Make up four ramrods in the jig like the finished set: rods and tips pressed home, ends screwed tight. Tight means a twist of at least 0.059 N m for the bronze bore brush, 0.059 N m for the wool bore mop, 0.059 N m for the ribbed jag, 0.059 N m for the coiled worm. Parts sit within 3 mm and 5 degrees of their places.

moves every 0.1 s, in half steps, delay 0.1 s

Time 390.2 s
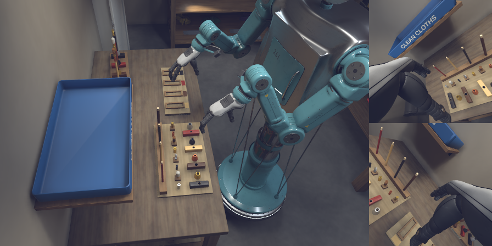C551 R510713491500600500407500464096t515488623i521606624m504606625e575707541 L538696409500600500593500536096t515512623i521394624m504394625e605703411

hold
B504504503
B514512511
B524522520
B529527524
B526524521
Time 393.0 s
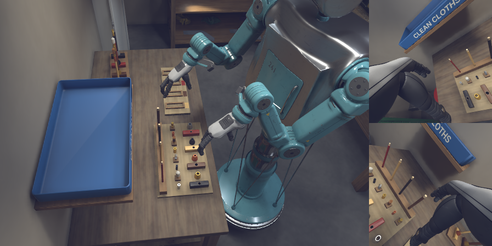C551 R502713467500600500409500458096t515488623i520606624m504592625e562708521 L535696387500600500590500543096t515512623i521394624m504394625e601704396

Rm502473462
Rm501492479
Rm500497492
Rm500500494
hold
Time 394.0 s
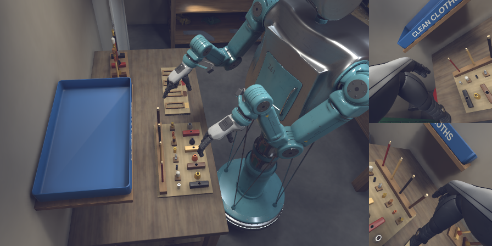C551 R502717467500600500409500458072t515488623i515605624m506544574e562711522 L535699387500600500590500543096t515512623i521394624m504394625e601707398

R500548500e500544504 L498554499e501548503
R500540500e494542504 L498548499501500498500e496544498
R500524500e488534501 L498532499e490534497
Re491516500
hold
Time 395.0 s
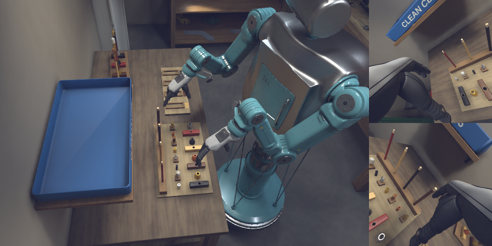C551 R502728467500600500409500458072t515488623i515605624m506544574e561723523 L535712387502600501590498543096t515512623i521394624m504394625e600720399

R513516493502480501500t500507502i500487502 L488490449e487490451
R519522489501470503500t500512501i500484501 L481484421e484484420
R521526488501464503500t500512501i500488500 L478482406499500502500e488478395
R521528488501462503500t500510500i500491500 L476480401e496470384
R522528487503462504500i500489500 L476478401e504462386
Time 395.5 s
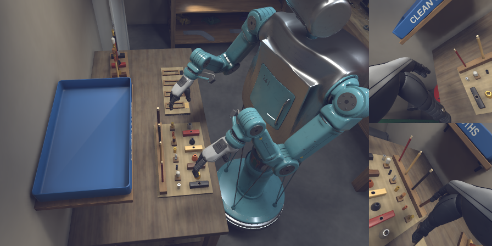C551 R505732465498600501420499440054t515497624i515589625m506544574e563722528 L531709372501600500590499543096t515512623i521394624m504394625e597716383

R522528487501462503500i500489500 L476478401e510454391
R524528488501462503500t500502498i500490500 L479480404e511456411
R524528488501462503500t500507499i500495500 L482484424e505468446
R521526488501462503500t500510500i500497500 L488490449499500502500
R521528488501462503500t500511500 L493496474
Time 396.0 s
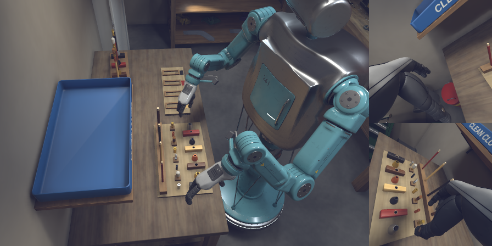C551 R511740462495600501446498416038t515507624i515575626m506544574e565720535 L525704347501600500590499543096t515512623i521394624m504394625e598705358

R524528488501462503500t500501500i500497500 L497498492
R524528488503462504500t501510499i501487498m500500499
R522526487501462503500t500501500i500499500m500500501
R522528487502462501500t500505500m500500501
R522530487502462501500
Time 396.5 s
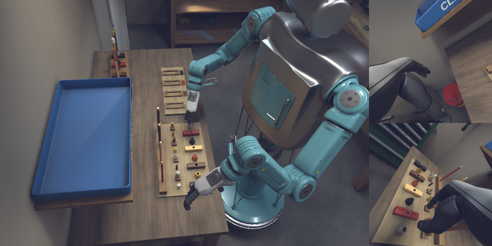C551 R517747458492600501479499402022t516518624i516567625m506544574e562717539 L524703344501600500590499543096t515512623i521394624m504394625e598704357

R521538488501462503500i499503500
R521548490501466503500
R513552493501478503500
R506548496502490501500e511508492
R503528499e510508494
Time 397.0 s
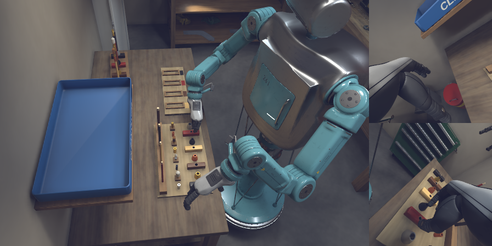C551 R522758455489599499510500400024t515520624i515573626m506544575e560716540 L524703344501600500590500543096t515512623i521394624m504394625e598704357

R500508500
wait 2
R500500500
R500502500t500503500i500497500
R499514502t500505500i500494500
R499526502t500505500
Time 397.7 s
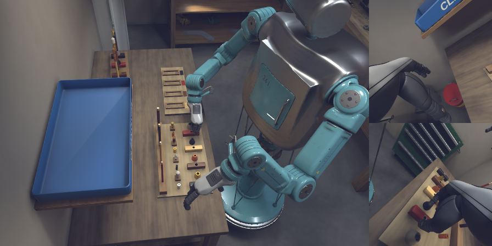C551 R523762455490599500511501401023t515520624i515573626m506544575e561717539 L524703344501600500590500543096t515512623i521394624m504394625e598704357

R499526502t500505500i500494500
R500520500t499504500i500494500
R502512501t499504500i500494500
Rt500504500i501494500
R500502500t500505500i501494500
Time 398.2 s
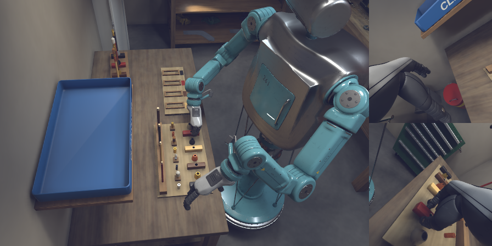C551 R523768456490599500511501401011t515527624i515564626m506544575e562718538 L524703344501600500590500543096t515512623i521394624m504394625e598704357

Rt500502499i500496499
Rt501507498i501492497m500500498
Rt501512496i502487495m500500497
Rt501514496
R500494500i502487496m500500497
R500472500m500500497
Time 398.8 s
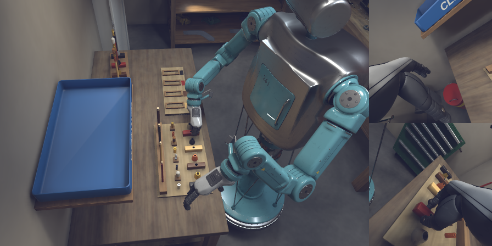C551 R523768456490599500511501401009t515529624i516561625m506544572e562718538 L524703344501600500590500543096t515512623i521394624m504394625e598704357

R498446504m500500497
R491430527497500501500m500500497
R484428555
R477454580496500503500m500500497e503456569
R473482598496500503500e519450574
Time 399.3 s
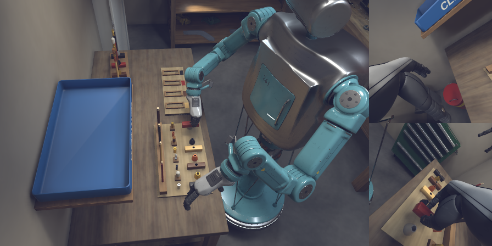C551 R521754461489599498511500401009t515529624i516561626m506544568e559713545 L524703344501600500590500543096t515512623i521394624m504394625e598704357

R471498606496500503500m500500497e525444575
R470500608496500503500e524442568
R468502607496500503500t502513497m500500497e524446559
R468502607496500503500e526452547
R468500607496500503500e527462536
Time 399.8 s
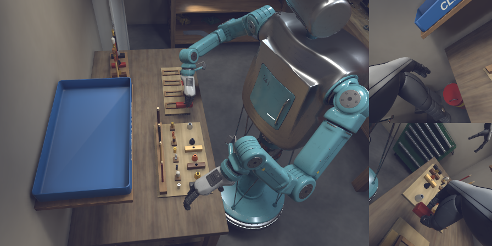C551 R513752489486599494511496401009t515529624i516561626m506544564e565698564 L524703344501600500590499543096t515512623i521394624m504394625e598705357

R471500606497500505500
R471502606497498505500
R469502605498498504500
R468500607496500503500
R469502605496500503500
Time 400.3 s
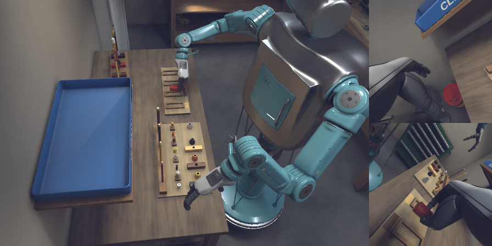C551 R505752518483598490512492401009t515529624i516561626m506544563e572691570 L524703344501600500590500543096t515512623i521394624m504394625e598704357

R471514602
R474526592499500502500
R484538559499500502500
R494544526
R499530506
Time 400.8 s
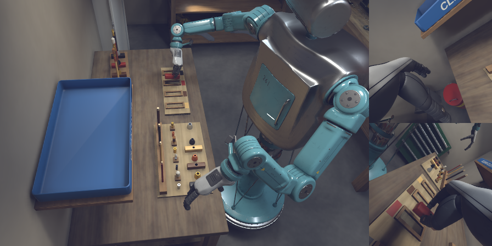C551 R498757542481597487512489401009t515529624i516561626m506544563e568692569 L524703344501600500590500543096t515512623i521394624m504394625e598704357

hold
hold
hold
R499508497504500502500
R499514497
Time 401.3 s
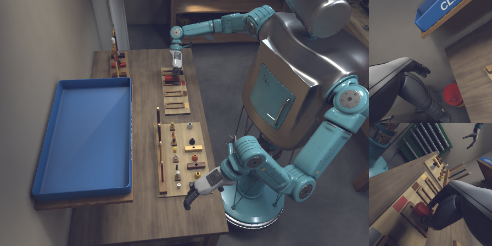C551 R498760543481597488512490401009t515529624i516561626m506544563e567694568 L524703344501600500590500543096t515512623i521394624m504394625e598704357

R501516498504500502500
R500514500502500501500
R500510500
R500506500
R503504504
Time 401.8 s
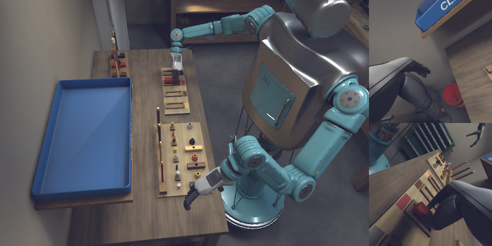C551 R498764543480597490512492401009t515529624i516561626m506544563e567695567 L524703344501600500590500543096t515512623i521394624m504394625e598704357

R504502504
R504500504502500501500
R504500502504500500500
R503502499507500499500
R501504498510500498500
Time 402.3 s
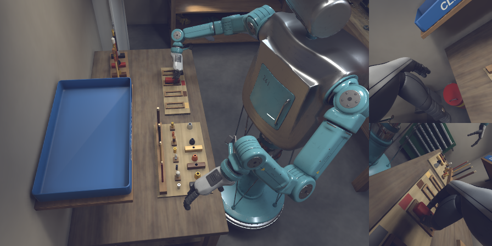C551 R499764543479597491512493401008t516529624i516561626m506544563e568695567 L524703344501600500590500543096t515512623i521394624m504394625e598704357

R500506496512502499500
R500506496513502497500
R499504497507500495500
R498504499503500490500
R496506498501500489500
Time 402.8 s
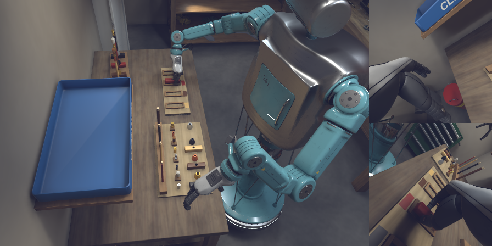C551 R499766543482598500511502401008t515529624i516561626m506544563e567694568 L524703344501600500590500543096t515512623i521394624m504394625e598704357

R496506498502500492500
R496504498501500494500
hold
R498502499
hold
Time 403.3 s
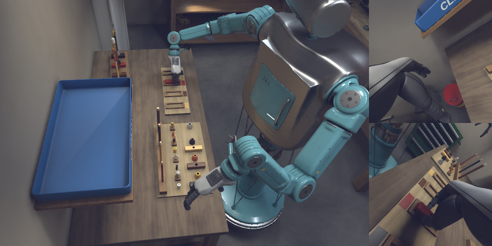C551 R498767543489599501511502401008t515529624i516561626m506544563e563694566 L524703344501600500590500543096t515512623i521394624m504394625e598704357

hold
R498504499t500507498i501493498
Rt500501500i500500501
Rt500499500i500501500
Rt500499500i499502500
R500502500t500499500i499503500
R500500500t500498500i499504500
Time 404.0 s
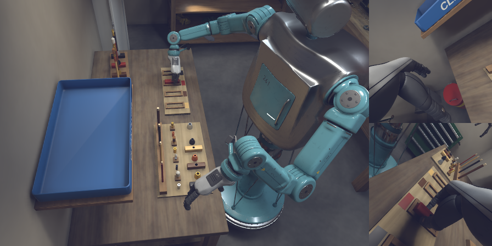C551 R498767542489599501511502401011t515526625i516561625m506544563e563694566 L524703344501600500590500543096t515512623i521394624m504394625e598704357

R500496500t500493500i500513500m500501503e497492505
R500488500t500492499i500515499m500499504
R499466497t500496500i500509500m500499508
R500446491i500502500m500499508
R509444460t500501500m500500506
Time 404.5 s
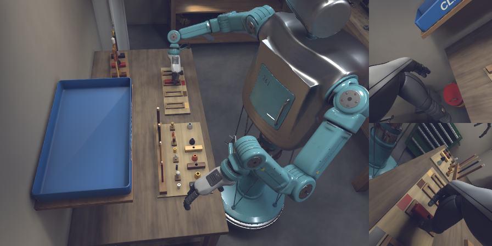C551 R498763542488599501511502401025t515519624i515575625m506543567e563691568 L524703344501600500590500543096t515512623i521394624m504394625e598704357

R517456426i500498500m500500503
R523476402m500500502
R523492391498500499500
R523498388
R523500388
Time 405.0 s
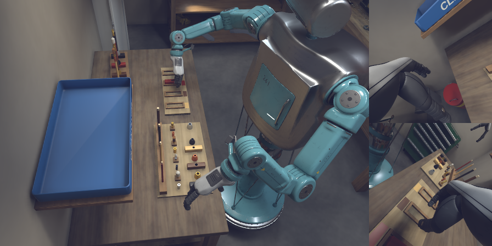C551 R502754522489599502511503401023t515520624i515573625m506543574e565689570 L524703344501600500590500543096t515512623i521394624m504394625e598704357

R523500388
R524500389
R523500391
R523500391
R523498388498500499500
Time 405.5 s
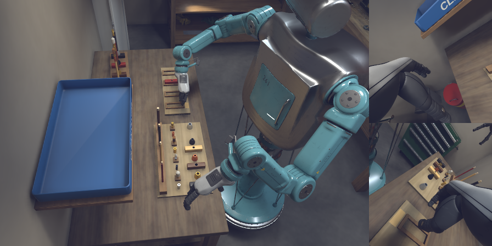C551 R508754493489599501511503401023t515520624i515573625m506543574e560697563 L524703344501600500590500543096t515512623i521394624m504394625e598704357

R524500389
R524500389
R523500391
R523498391
R524500389498500499500
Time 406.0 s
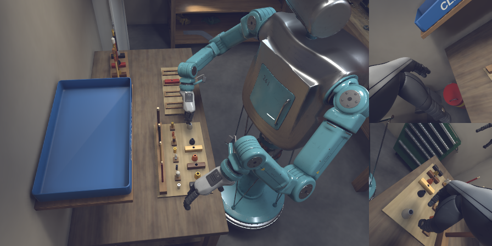C551 R515754463489599501511502401023t515520624i515573625m506543574e553710545 L524703344501600500590500543096t515512623i521394624m504394625e598704357

R523500388e494538405
R523500391e498532403
R523500391
R524500389
R524498389497500501500
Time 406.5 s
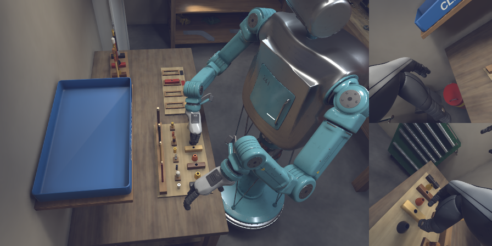C551 R521754433490599500511502401023t515520624i515573625m506543574e551719519 L524703344501600500590500543096t515512623i521394624m504394625e598704357

R524498389e489498410
R524500389e472482417
R522502390e472474417
R521510396e492476413
R521522405e510482418
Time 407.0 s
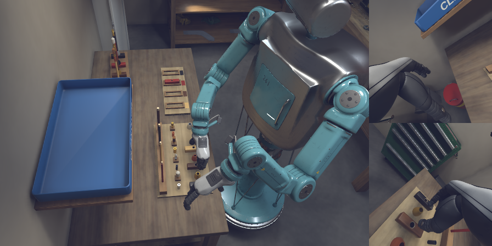C551 R527754403489599500511501401023t515520624i515573625m506543574e546717494 L524703344501600500590500543096t515512623i521394624m504394625e598704357

R514536437
R505542471
R501530494
hold
hold
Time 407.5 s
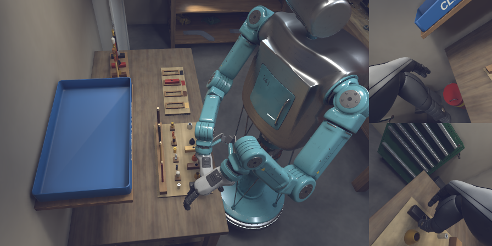C551 R530762388489599500511501401023t515520624i515573625m506543574e548714481 L524703344501600500590499543096t515512623i521394624m504394625e598704357

hold
hold
Re518508496
Re530512490
R501506498500502500500t500505500i500495500
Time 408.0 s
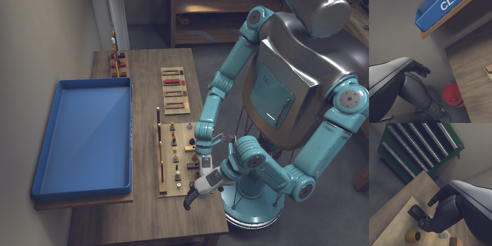C551 R530762388489599499511500401023t515520624i515573625m506543574e550715481 L524703344501600500590500543096t515512623i521394624m504394625e598704357

R500520500
R500528500i500495500e491498504
R500526500t500504500i500495500e486496506
R499518502t500504500i500495500e488496505
Rt500504500i500495500e489496504
